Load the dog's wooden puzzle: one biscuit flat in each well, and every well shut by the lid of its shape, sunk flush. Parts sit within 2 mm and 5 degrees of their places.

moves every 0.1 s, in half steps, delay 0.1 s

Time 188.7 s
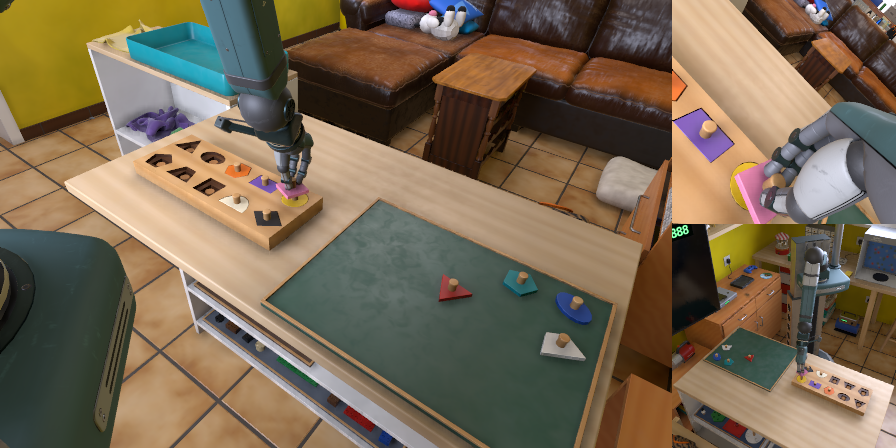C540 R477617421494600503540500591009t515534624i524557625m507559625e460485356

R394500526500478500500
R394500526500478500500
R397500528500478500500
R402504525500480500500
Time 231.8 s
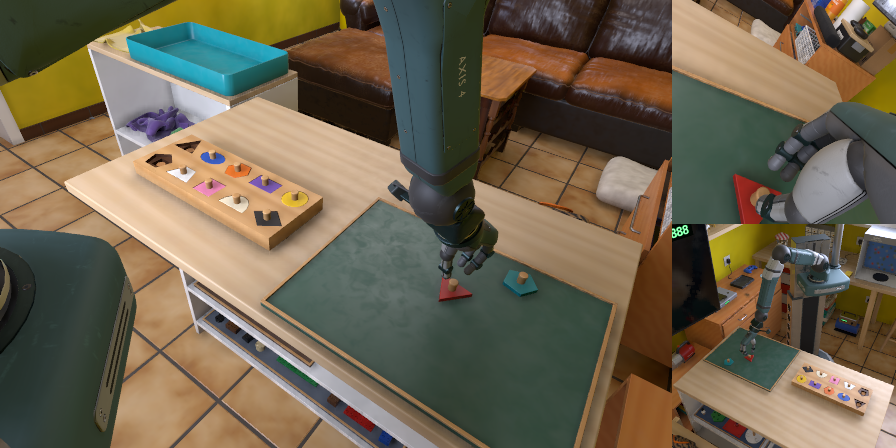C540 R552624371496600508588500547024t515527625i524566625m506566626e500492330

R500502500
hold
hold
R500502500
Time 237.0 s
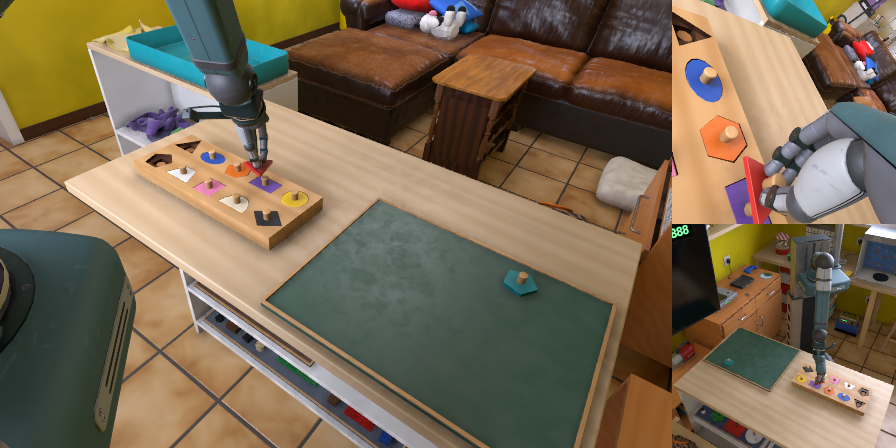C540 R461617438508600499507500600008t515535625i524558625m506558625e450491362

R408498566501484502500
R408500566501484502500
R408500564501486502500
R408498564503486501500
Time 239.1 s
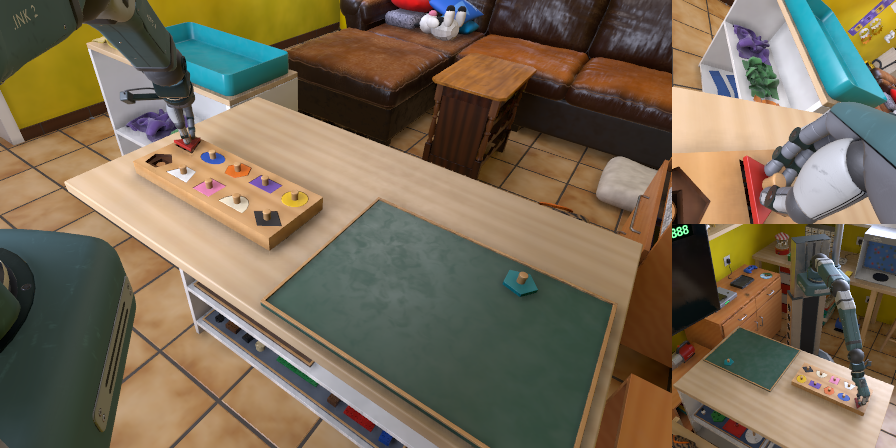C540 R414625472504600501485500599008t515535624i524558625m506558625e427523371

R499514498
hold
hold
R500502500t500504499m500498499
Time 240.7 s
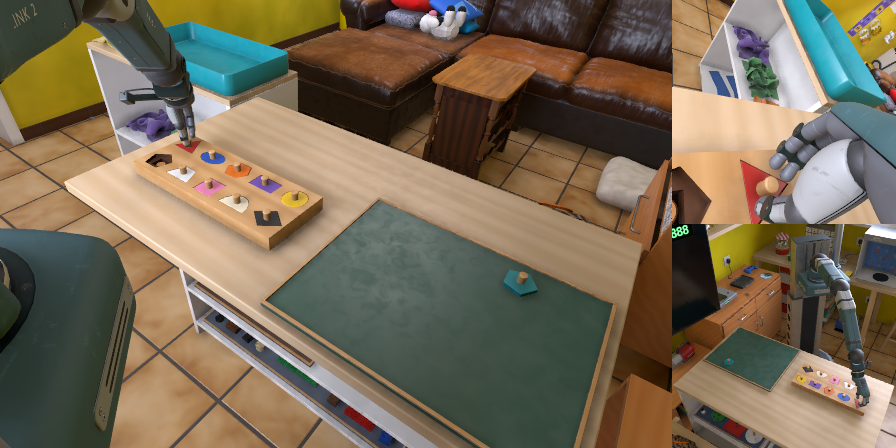C540 R414624472504600501485499599026t515526625i523568625m506566625e427521370

R573478461499514503500
R586492451499518503500
R595498448499520503500
R597500447499520503500
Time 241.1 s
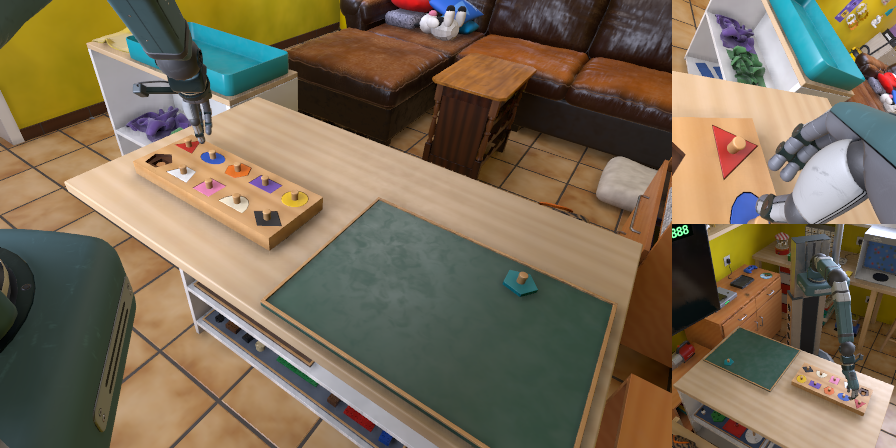C540 R428618464502600501495499600023t515527624i523566625m506566625e434507369

R599502446499520503500
R599502446499520503500
R598500449499522503500
R598498449499522503500
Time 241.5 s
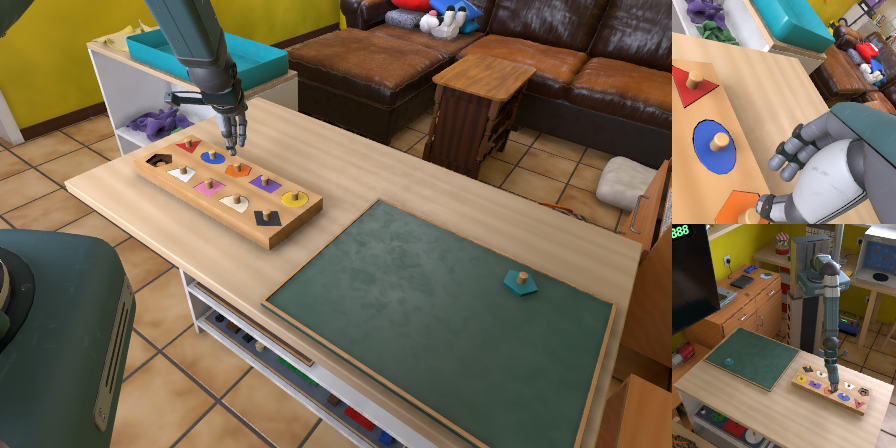C540 R446618454500600501509499600023t515527624i523566625m506566625e444499366

R599500446499522503500
R599500446501522502500
R597500447501522502500
R599500446501524502500
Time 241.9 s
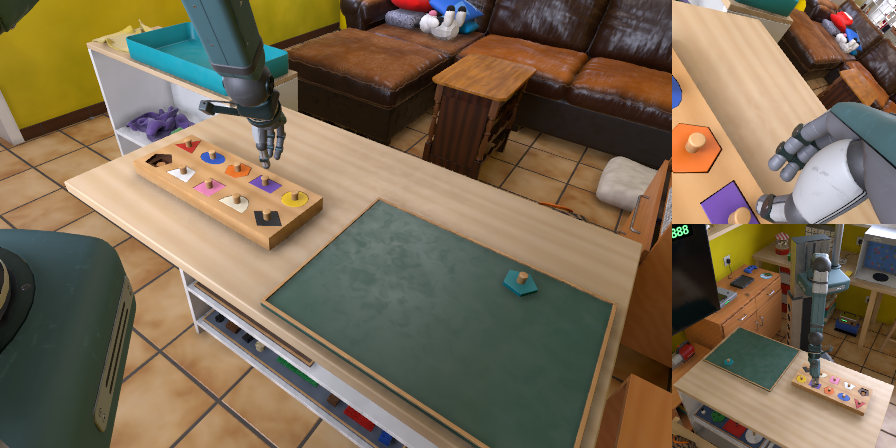C540 R469618441497600501527500596023t515527624i523566625m506566625e454494362

R599502446499524503500
R601500445501524502500
R599500446501524502500
R598500444501524502500
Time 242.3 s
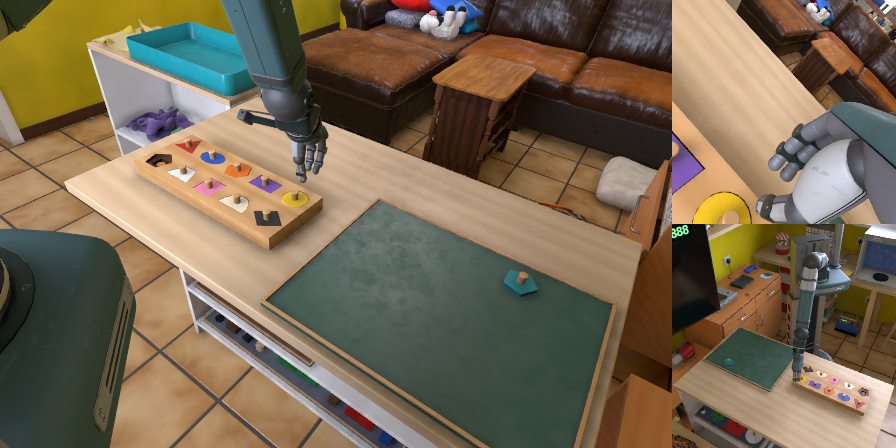C540 R490618430496600503544500590023t515527624i523566625m506566625e465491357

R598500444501524502500
R598500444501526502500
R598500444501526502500
R598500444501524502500
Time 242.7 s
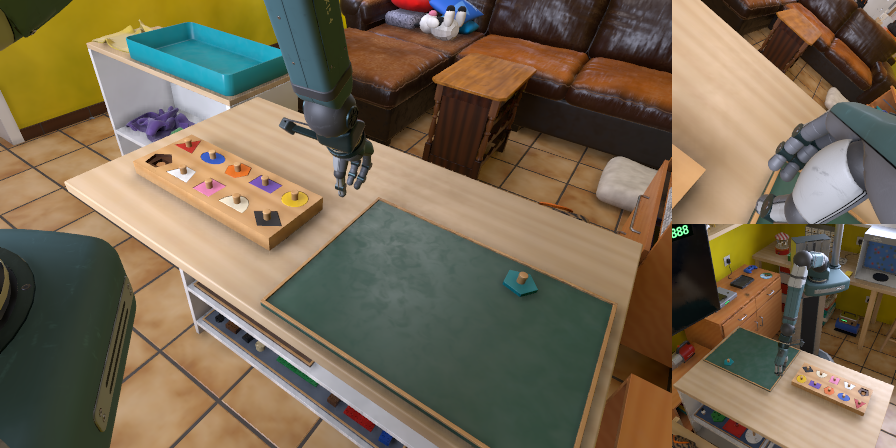C540 R510618418494600505560500580023t515527624i523566625m506566625e476490352

R598500444501524502500
R598500444503524501500
R598500444503524501500
R597500442503524501500
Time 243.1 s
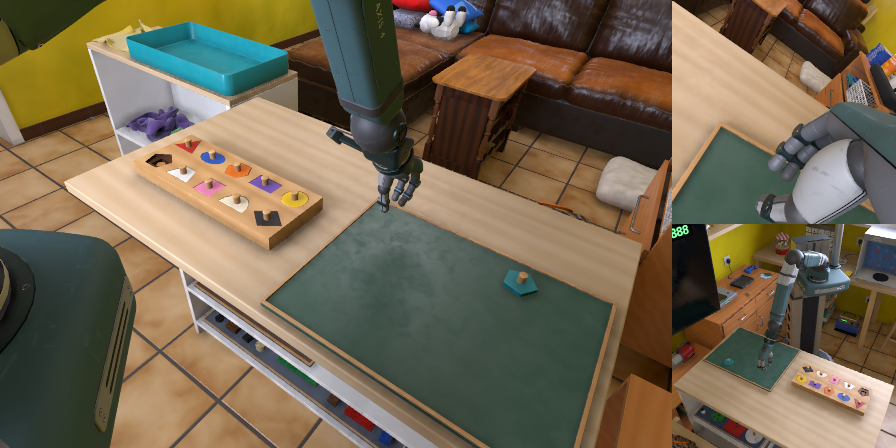C540 R528618408493600507572500570023t515527624i523566625m506566625e485491345

R597500442503524501500
R597500442503522501500
R596500443503522501500
R596500443503522501500
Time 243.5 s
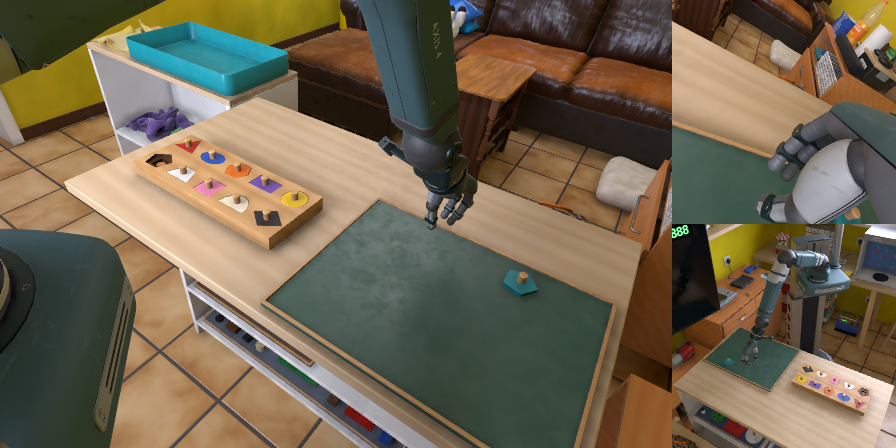C540 R551618395494599510584500554023t515527624i523566625m506566625e495494338

R596498443503522501500
R596502443503520501500
R589510448502518499500
R576522453502516499500
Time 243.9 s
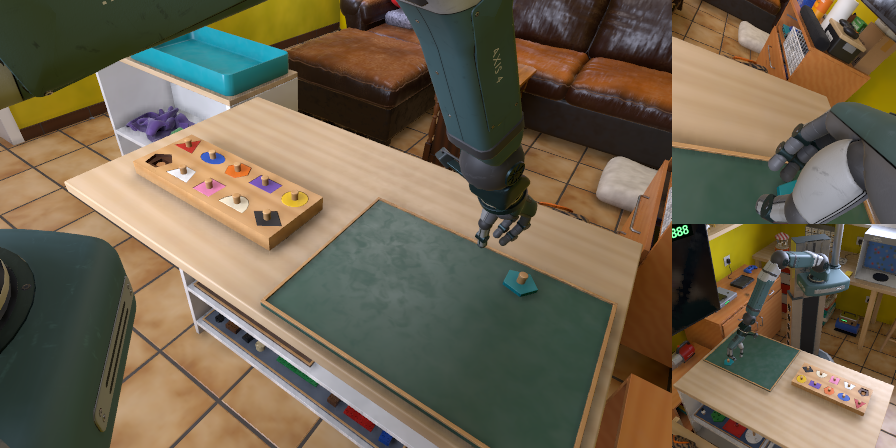C540 R571618384494599513592500539023t515527624i523566625m506566625e503499331

R552526468502510499500
R527524482502506499500
R512516493
R503510497
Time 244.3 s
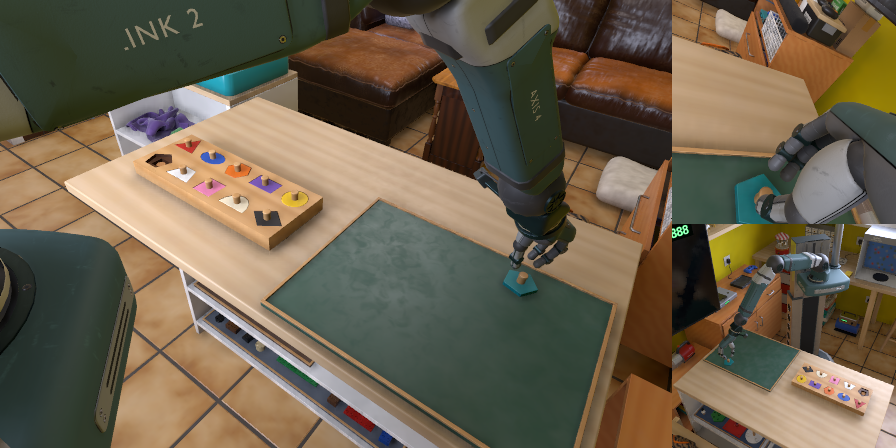C540 R583623377495599515595500531023t515527624i523566625m506566625e508507327

hold
hold
hold
R502514499
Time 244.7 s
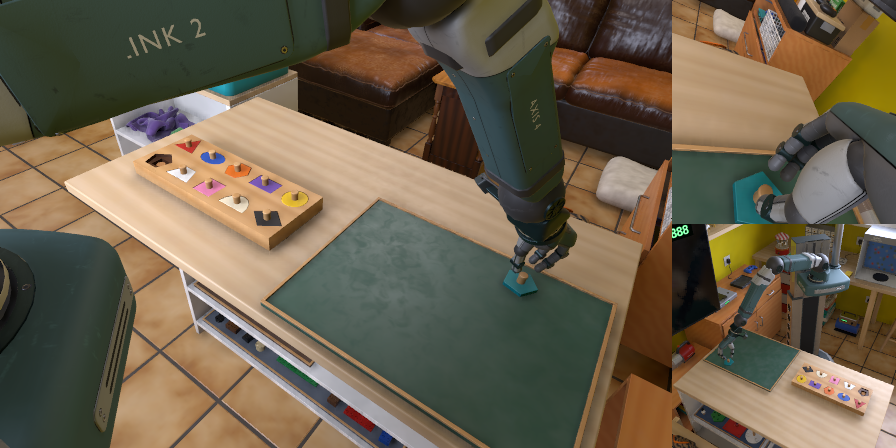C540 R583625377495599515595500531023t515527624i523566625m506566625e508508327

R502526499
R502528499
R500522500t500504500i500496500m500495500
R499514498
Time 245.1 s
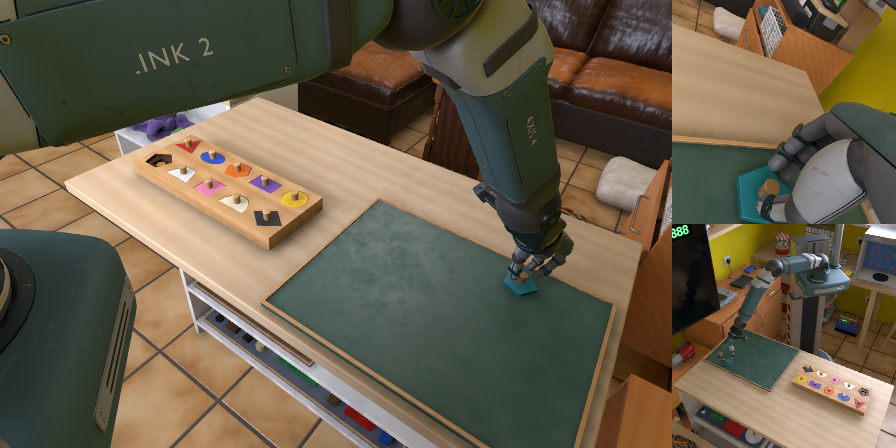C540 R584629376495599515595500531023t515527624i523566625m506566625e509512327

R500506500t500504500i500496500m500495500
Rt500504500i500496500m500495500
Rt500504500i500496500m500495500
Rt500504500i500496500m500495500
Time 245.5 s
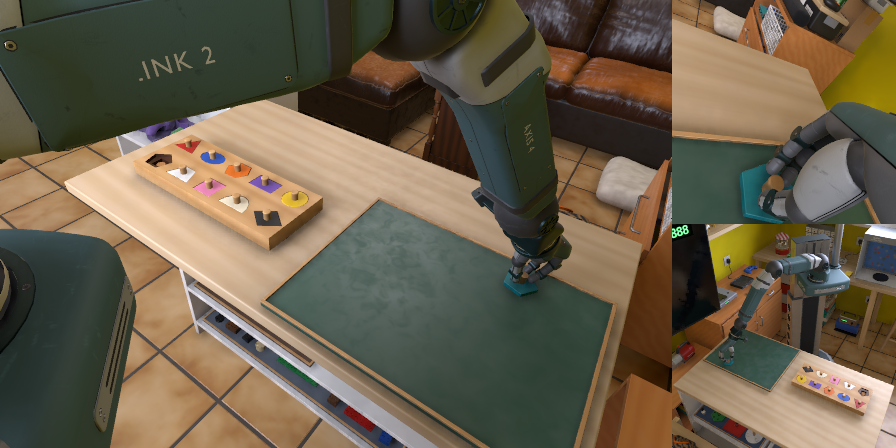C540 R584631376495599515595500531014t515532624i523561625m506560626e509514327

Rt500499500i500495500m500499499
R500500500498498501500t500501500i501500500m500498499
R500502500493490499500t500503499
R499500503487482495500i500501500
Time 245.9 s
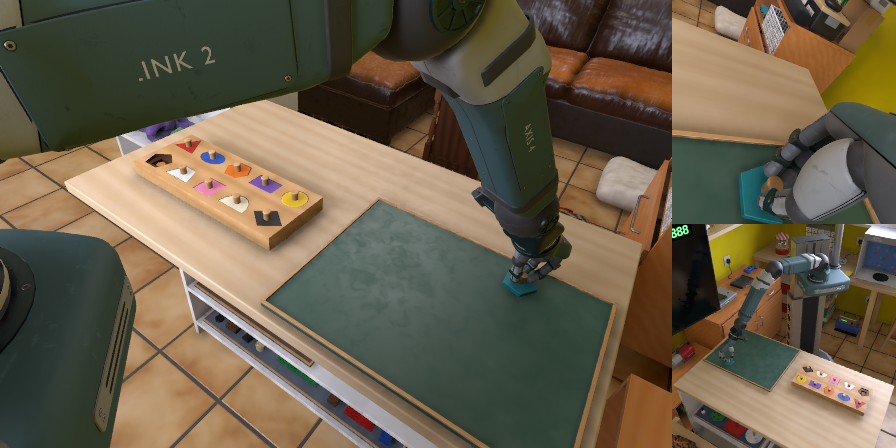C540 R584631376495599513595500532011t515532625i524558626m506558625e509514327

R499500503484476493500t500504499i499500500
R499500503484474492500
R497500503484474492500
R497498503485474489500
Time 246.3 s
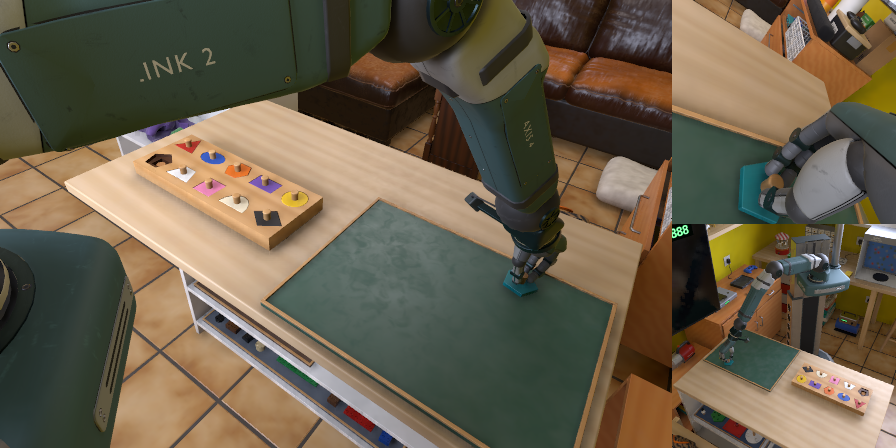C540 R584631376499600501587500549010t515533624i524559626m506558626e509514328

R497500503485476491500
R499500503488480492500
R498500501491486493500
R498500501494490496500
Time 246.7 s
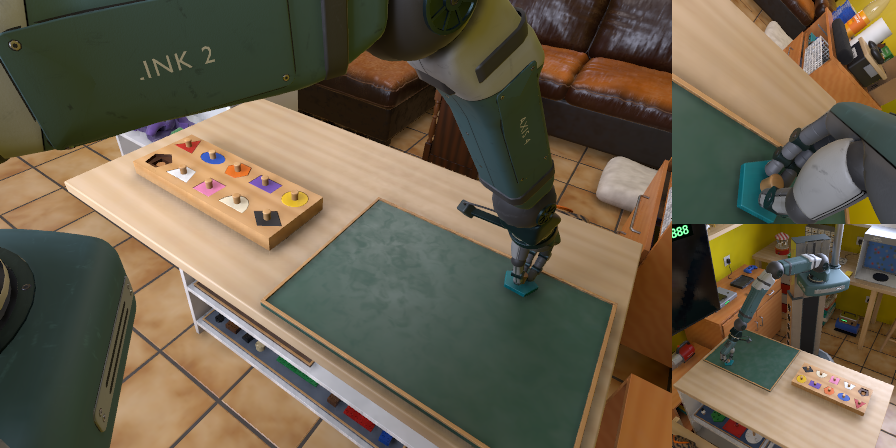C540 R584631377507599492578500563010t515533624i524559626m506558626e508514329

hold
hold
hold
R498500501496492495500t500504499i500498499m500498499
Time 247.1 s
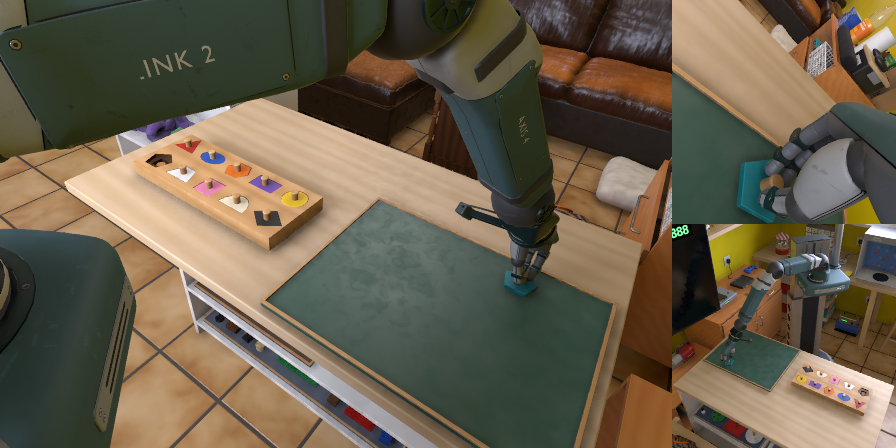C540 R584631377508599490576500565010t515533624i524559626m506558626e508514329

R498500501492484490500
R498500501492482490500
R496500502492484492500
R498500501493488494500
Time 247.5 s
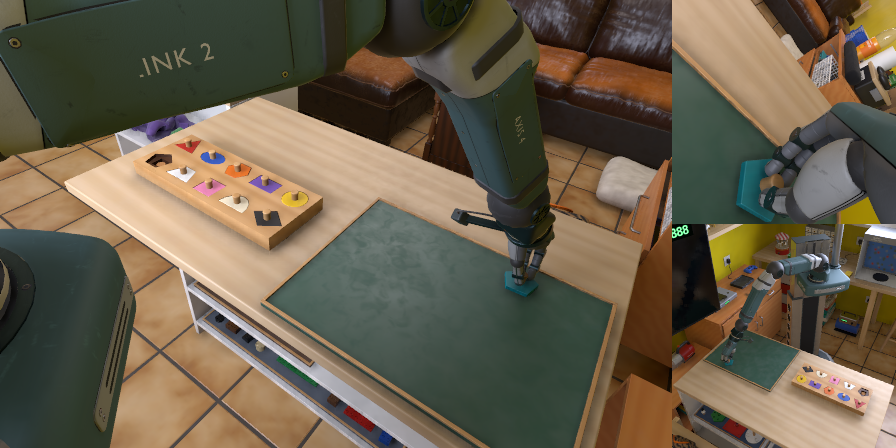C540 R583631377515598486569500573009t515534624i524559625m507557626e508514330

R500500500496492495500
R500504500
R498506501
hold
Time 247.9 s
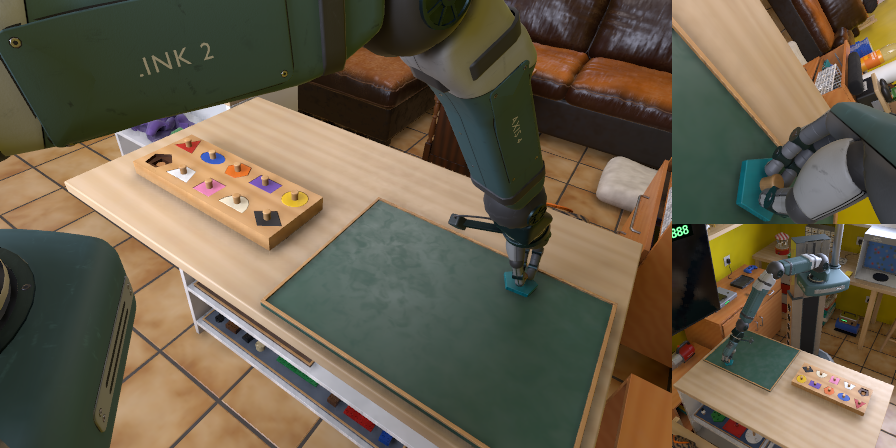C540 R583631377519597484565500576009t515534624i524559625m507557625e508514330

R500500500t500505499
R500486500
R498466501
R489442505m500497499
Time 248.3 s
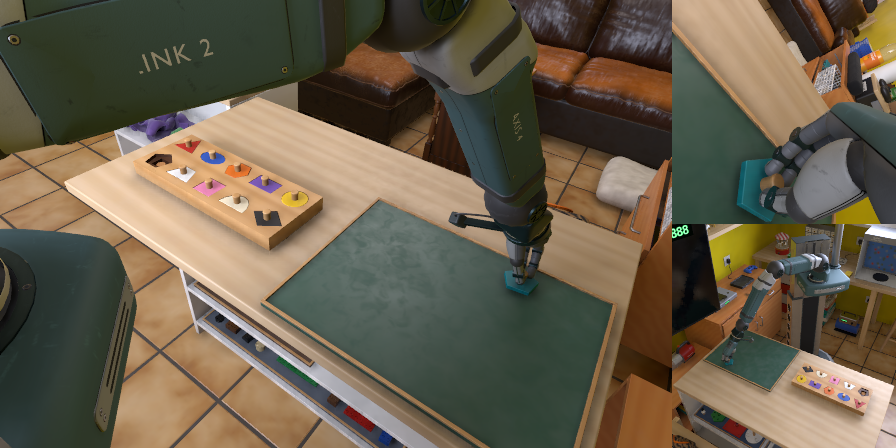C540 R583630377518597484565500576009t515534624i524559625m507557625e507513330

R474430511500496500500
R445444523500492500500
R417470534501488502500
R403490542499486503500
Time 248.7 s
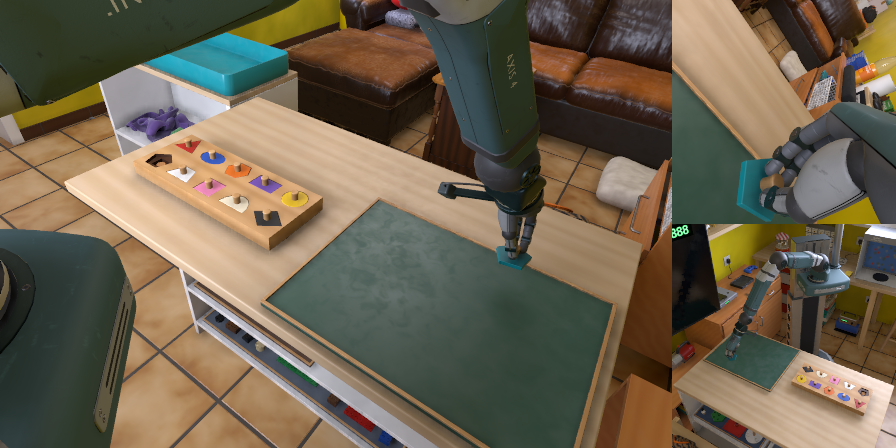C540 R574617381519597486562499579009t515534624i524559625m507557626e503500330

R397498545499484503500
R395500545501482502500
R395500545501482502500
R395500545501482502500
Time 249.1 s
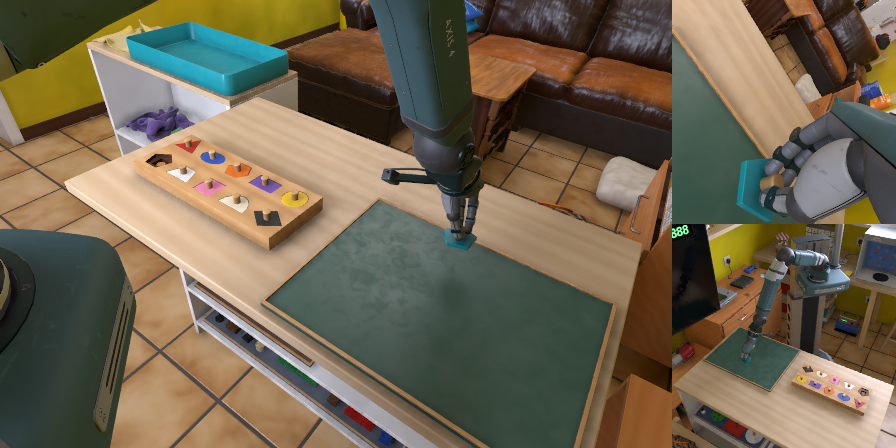C540 R553617390520597488552500586009t515534624i524559625m507557626e495492336

R396500547501482502500
R394500548501480502500
R394500546501480502500
R394500546501480502500
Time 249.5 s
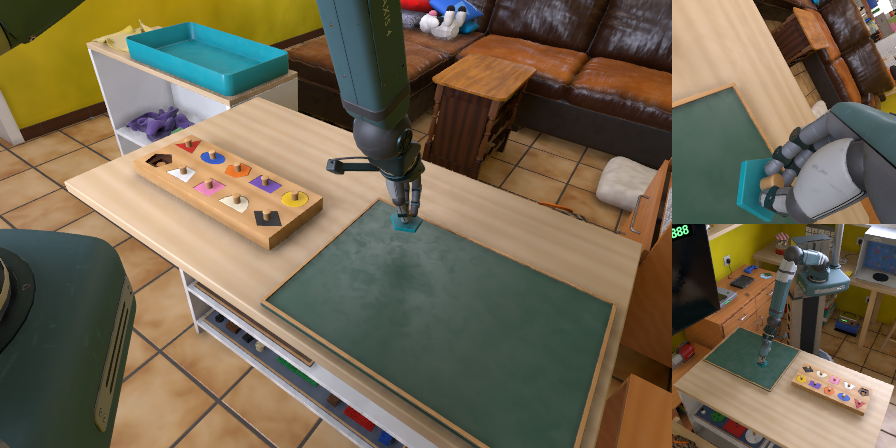C540 R531617399521597491539500592009t515534624i524559625m507557626e486488343

R395500545501480502500
R394500546501478502500
R392500547499478503500
R394500546499478503500
